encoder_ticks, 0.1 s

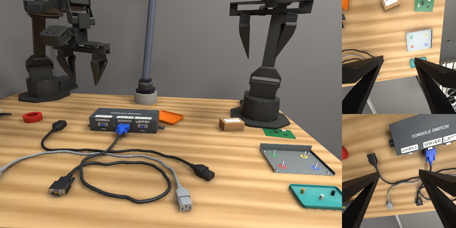R joints 55 33 53 -1 98 56, 348 -61 168, -2 -5 -100, 2 100 -5, 66. L joints 16 -7 91 -2 99 14, 360 391 263, -4 5 -100, 4 100 5, 52. Camera 880 301 310, -91 -19 -37, -21 98 3
2676,2420,2649,2040,3158,2688,66,2231,1967,3080,2025,3179,2205,52

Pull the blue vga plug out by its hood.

2658,2358,2750,2040,3118,2666,66,2282,1980,3094,2028,3154,2270,52
